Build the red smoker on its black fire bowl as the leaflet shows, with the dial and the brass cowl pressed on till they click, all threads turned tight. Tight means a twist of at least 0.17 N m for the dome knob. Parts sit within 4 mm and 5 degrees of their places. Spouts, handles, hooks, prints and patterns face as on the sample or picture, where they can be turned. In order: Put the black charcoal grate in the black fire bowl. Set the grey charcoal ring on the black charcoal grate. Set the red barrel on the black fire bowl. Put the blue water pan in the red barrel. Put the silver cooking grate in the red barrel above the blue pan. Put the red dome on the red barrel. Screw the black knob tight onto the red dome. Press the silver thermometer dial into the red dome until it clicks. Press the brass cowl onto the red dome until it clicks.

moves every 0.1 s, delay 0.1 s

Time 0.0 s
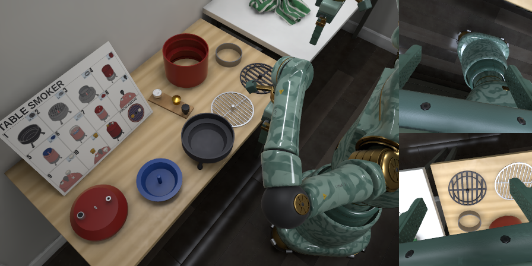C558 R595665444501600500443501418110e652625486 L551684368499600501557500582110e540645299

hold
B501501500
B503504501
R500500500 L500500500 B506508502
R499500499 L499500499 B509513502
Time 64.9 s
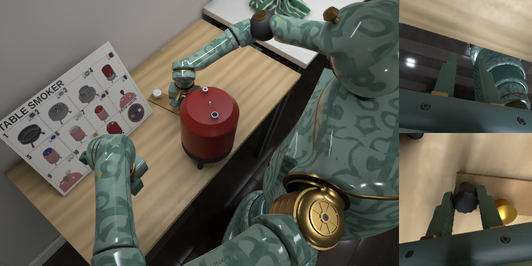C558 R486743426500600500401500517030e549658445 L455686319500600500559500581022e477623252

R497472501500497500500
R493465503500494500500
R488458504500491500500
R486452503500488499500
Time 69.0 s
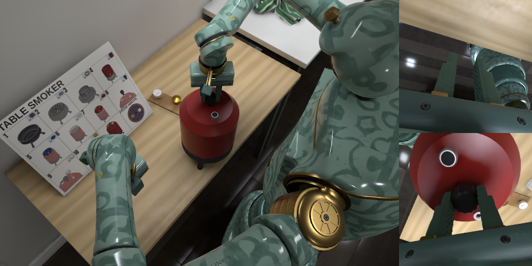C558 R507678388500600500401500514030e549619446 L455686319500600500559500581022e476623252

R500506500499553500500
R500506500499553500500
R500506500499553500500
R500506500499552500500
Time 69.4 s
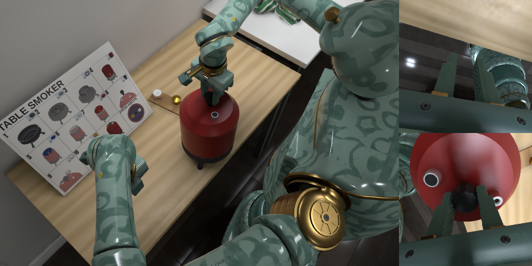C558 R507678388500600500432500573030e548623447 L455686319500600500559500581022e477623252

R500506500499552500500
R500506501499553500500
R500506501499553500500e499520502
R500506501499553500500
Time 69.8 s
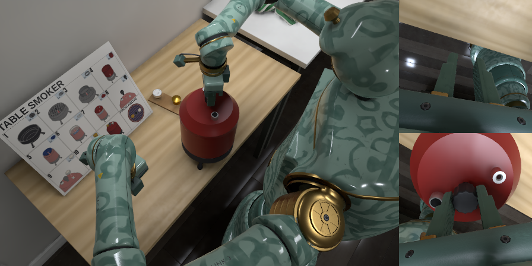C558 R507678388500600500503500600030e548627447 L455686319500600500559500581022e477623252

R500506501499552500500
R500506501499552500500
R500506501499553500500
R500506501499553500500
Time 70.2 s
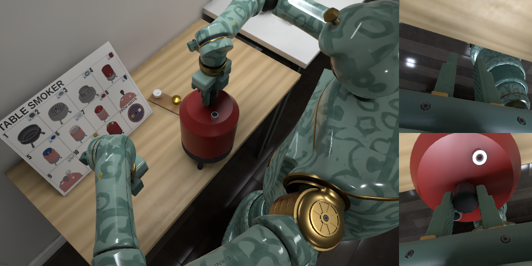C558 R507678388500600501578500562030e547634447 L455686319500600500559500581022e476623252

R500506501499553500500e499522498
R500506501499552500500
R500506500499552500500
R500506500499553500500e501513500
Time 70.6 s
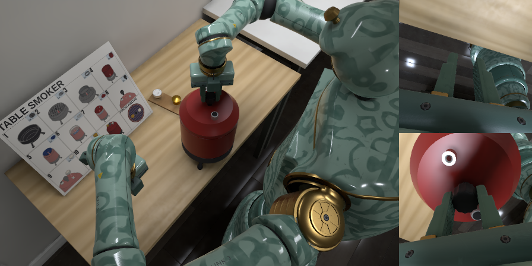C558 R507678388500600501599500489030e546640446 L455686319500600500559500581022e476623252

R500506500499553501500e502508502
R501506500499553501500e501509500
R501506500499549501500
R501506500499531501500
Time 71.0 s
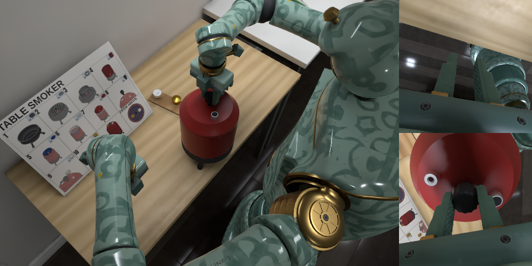C558 R506678388500600501565500424030e546642445 L455686319500600500559500581022e476623252

hold
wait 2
R500503500
R500500500499501500512
hold
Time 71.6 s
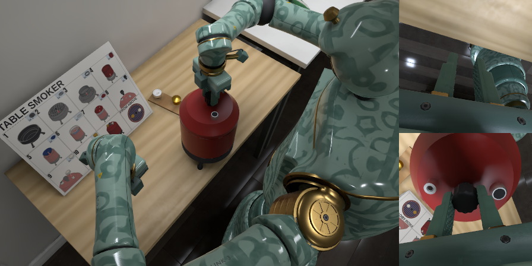C558 R506678388500600500557500418030e545643445 L455686319500600500559500581022e476623252

R501500500500500501500
R501499500
R500499500500496501500
R500499500500478500500
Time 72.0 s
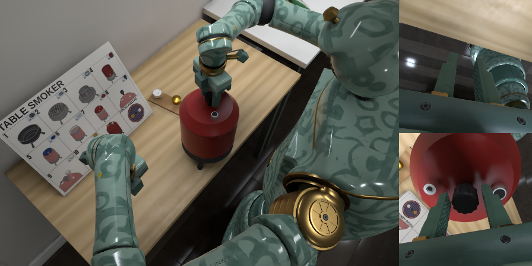C558 R507678388500600500557500418042e546643445 L455686319500600500559500581022e477623252

R500500500500459500500
R500500500500450500500
R501499500500448500500
R501499500500448500500
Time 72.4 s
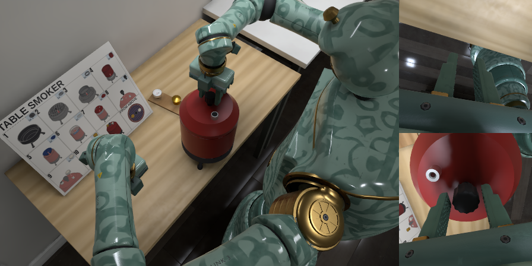C558 R506678388500600500593500464042e546637446 L455686319500600500559500581022e477623252

R501500499500448500500
R500500499500448501500
R500499500500448501500
R501499500500448500500e501490500
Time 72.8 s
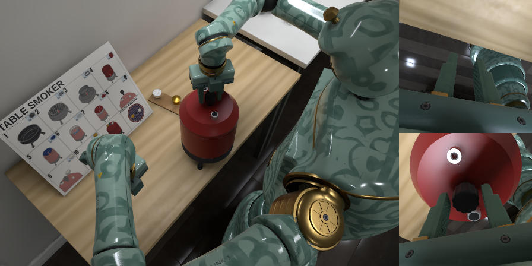C558 R506678388500600500592500540042e547631447 L455686319500600500559500581022e477623252

R501499500500448500500
R500500500500448501500
R500500500501448501500
R500499500501448500500
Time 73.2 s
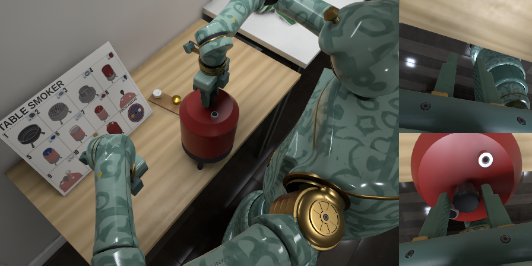C558 R506678388500600500545500589042e548627447 L455686319500600500559500581022e477623252

R501499500500448500500
R501500500500448500500
R500500500500448500500
R500500500500448500500
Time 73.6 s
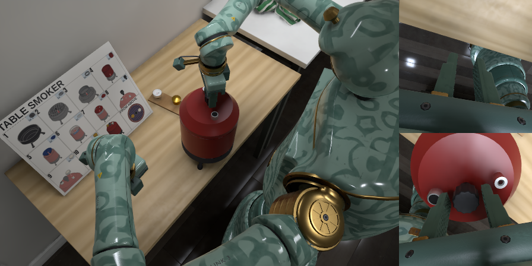C558 R507678388500600500460500592042e548621447 L455686319500600500559500581022e477623252

R500499500500448501500
R501499500500448501500
R501499500500448500500e500495498
R501499499500448500500
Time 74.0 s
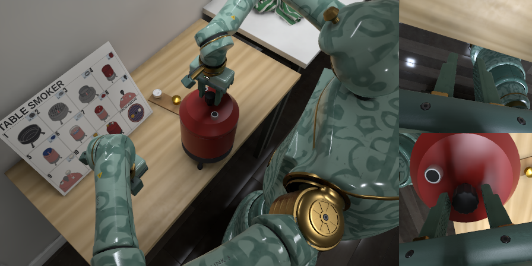C558 R507678388500600500407500537042e549617446 L455686319500600500559500581022e477623252

R500500500500448500500
R500500500501448500500
R501499500501448500500
R501499500500448500500
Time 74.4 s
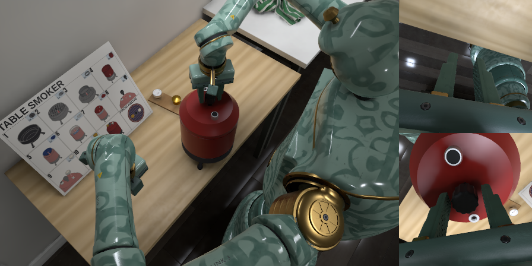C558 R506678388500600500405500470042e549615446 L455686319500600500559500581022e477623252

R500500500500451500500
R500500500500470500500
R501500499500489500500
hold
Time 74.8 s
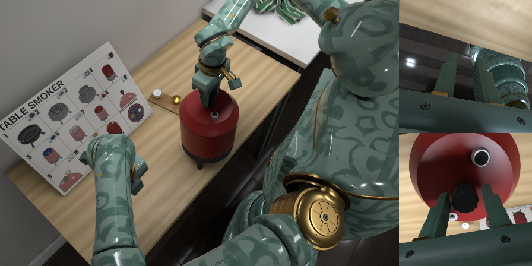C558 R506678388500600500442500419042e550612445 L455686319500600500559500581022e477623252

R500499500500500500460
R500499500500500500460
R500500500500500500463
hold
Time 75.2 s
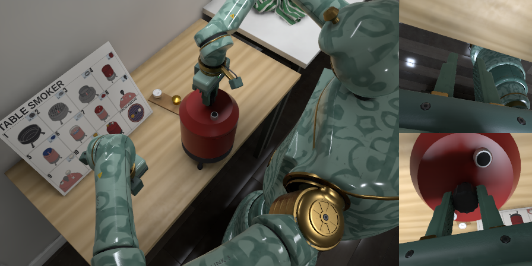C558 R506678388500600500444500417030e550612445 L455686319500600500559500581022e477623252

R501500500500502500500
R501503500500509500500
R501506500500518500500
R500507500500532500500
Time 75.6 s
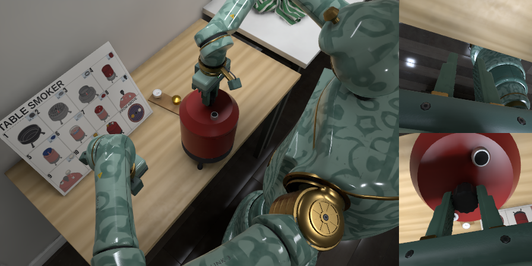C558 R506678388500600500436500423030e550612445 L455686319500600500559500581022e477623252

R500507500500545500500
R501507500500551500500
R501507500499553500500
R501507500499553500500e498515504
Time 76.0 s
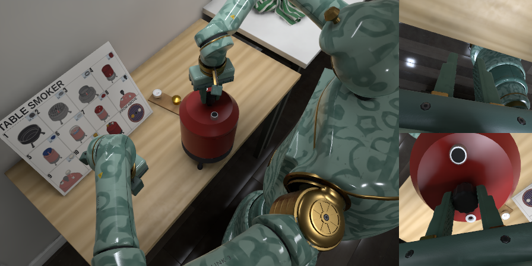C558 R506678388500600500401500488030e549615446 L455686319500600500559500581022e476623252

R501507500499552500500e498516503
R501507500499553500500e499515504
R501507500499553500500e498514502
R501506500499552500500e499514503
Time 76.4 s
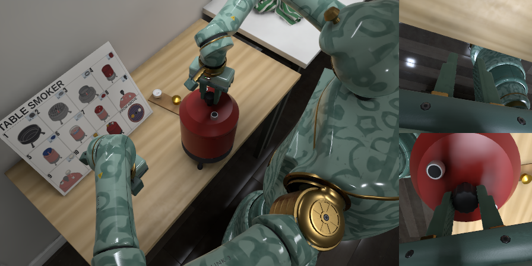C558 R506678388500600500420500560030e549619446 L455686319500600500559500581022e476623252

R501506500499552500500e499515503
R501506500499553500500e499516503
R501506500499553500500
R501506500499553500500
